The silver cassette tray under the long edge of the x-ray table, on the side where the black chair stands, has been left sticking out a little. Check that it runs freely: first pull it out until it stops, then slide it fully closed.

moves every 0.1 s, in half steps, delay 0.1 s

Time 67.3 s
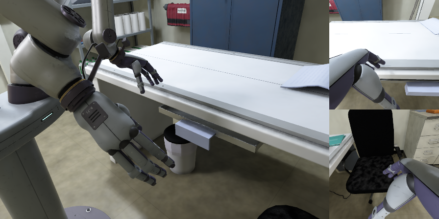C529 R488569342548580536546511412106t516488636i528615637m506616638r482616634 L482583454544585470456492411105t517512636i528385637m506384638r482384634

hold
Lt508496501i500496499m500499500
Lt540471501i501489495m500488499r500496499
Lt563438485i503473485m500473494r498484494
Lt555410463i504465476m500458482r497470485
Lt513404448i504469474m500460477r497470483
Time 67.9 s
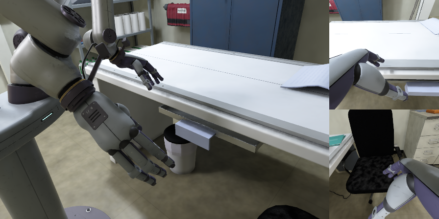C529 R488569342548580536546511412106t516488636i528615637m505616638r482616634 L482583454544585470456492411097t556487636i530373632m505372637r482379632

Lt482430458m500476483r497473480
Lt478466481i501496495m500490491r499487489
Lt488491496i499504504m500498498
Lt498499500i498519515m500507505r500504503
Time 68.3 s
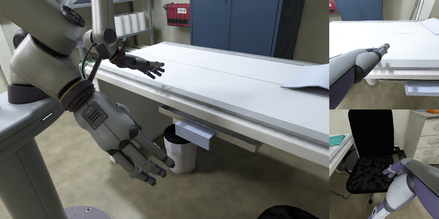C529 R488569342548580536546511412106t516488636i528615637m506616638r482616634 L482583454544585470456492411035t568390584i533343608m506334615r478344611

Lt502503502i496538518m500532518r502520513
Lt505505503i495548512m500551518r504540517
Li496536505m500545511r505550513
Lt504503501m500530503r503534505
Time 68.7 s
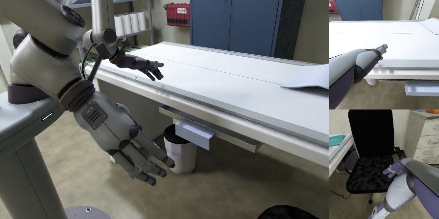C529 R488569342548580536546511412106t516488636i528615637m505616638r482616634 L482583454544585470456492411004t568391586i529380627m506362631r480363623

Lt502501500i499509499m500515500r502518501
Lt501501501m500510499r501510499
Lt500501501i499506499m500508499r501509499
L500498494498494499500i498523495m500527494r502527493
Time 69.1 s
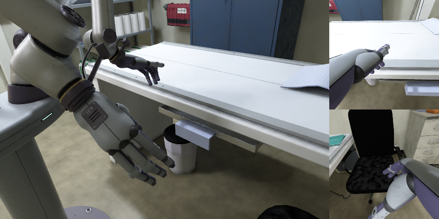C529 R488569342548580536546511412106t516488636i528615637m505616638r482616634 L482583454544585470456492411000t571394587i527401626m505394634r484400629

L496496482495486497500i497538485m500543484r503540484
L493494463488474491500i497536482m500540481r503538481
L488494443481456485500i500503499m500504499r500503499
L493504432476444475500t498499500i500503498m500503498r500503498
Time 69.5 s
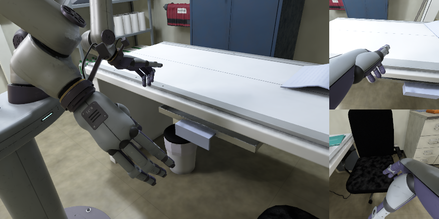C529 R488569342548580536546511412106t516488636i528615637m506616638r482616634 L482582450551582472466489407000t571395588i524436614m506435620r487439615

L502524428472436466500t496498499i500504497m500504496r500503497
L514550438471436459500t495497499i500506496m500506495r500505496
L524570446471440453500t495498499i500506494m500507494r500506495
L529584454468444448500t495498499i500506494m500507493r500505494
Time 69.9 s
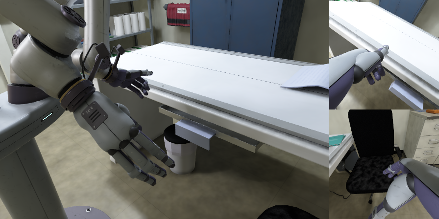C529 R488569342548580535546511412106t516488636i528615637m506616638r482616634 L483586436578561487506473404000t568393587i524440611m505439617r487443612

L527590460467448446500t495498499m500506494r500505495
L525590459461450444500t496498499i500504495m500505495r500504496
L522582454457450441500t508503502i500502499m500502499r500504498
L519572449454452438500t508504502r500503498
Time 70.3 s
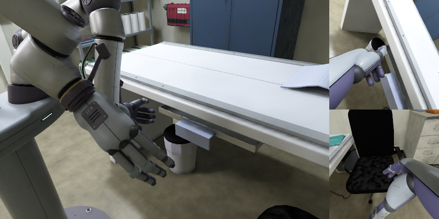C529 R488569342548580535546511412106t516488636i528615637m506616638r482616634 L490604427596525513525443422000t562391586i524446605m505446610r488448606

L521566443452454438500t507504501
L525562443452458440500
L528562447453462442500
L526560457458468448500
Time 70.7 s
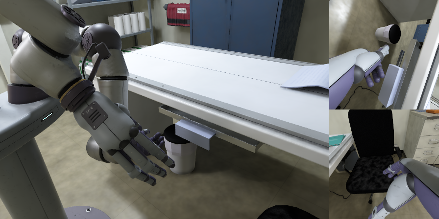C529 R488569342548580535546511412106t516488636i528615637m506616638r482616634 L495617417589490545513412455000t570395588i523447605m506447610r488451605

L521552468465474454500
L516538479474482466500
L511524488485490479500
L505510495492496490500
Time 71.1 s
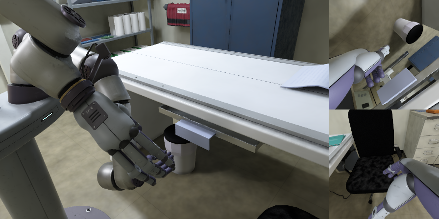C529 R488569342548580535546511412106t516488636i528615637m506616638r482616634 L498628411570477568487403480000t570395588i523447605m505447610r488451605

L502504499
hold
hold
L502500501
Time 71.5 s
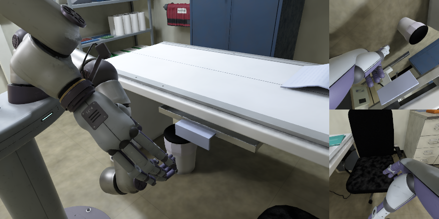C529 R488569342548580536546511412106t516488636i528615637m505616638r482616634 L499630410568476570483403483000t570395588i523447605m505447610r488451605

L513504507
L525512517498500501500
L544520530495500505500
L561524543495500505500
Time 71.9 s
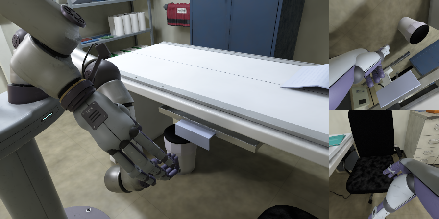C529 R488569342548580536546511412106t516488636i528615637m505616638r482616634 L503632413568477570484403484000t570395588i523447605m505447610r488451605

L569520553495500505500
L568516557494502507500
L563510558
L558506556497500503500
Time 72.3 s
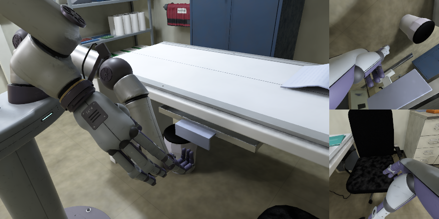C529 R488569342548580536546511412106t516488636i528615637m505616638r482616634 L517636425569483571488402488000t570395588i523447605m505447610r488451605

L551494550497500503500
L539480539
L521470522
L506464508
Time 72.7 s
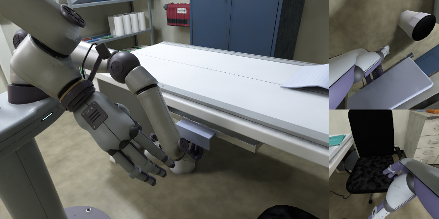C529 R488569342548580536546511412106t516488636i528615637m506616638r482616634 L527633434569485571489401489000t570395588i523447605m505447610r488451605

L495466495
L487474486
L480484480
L479492478
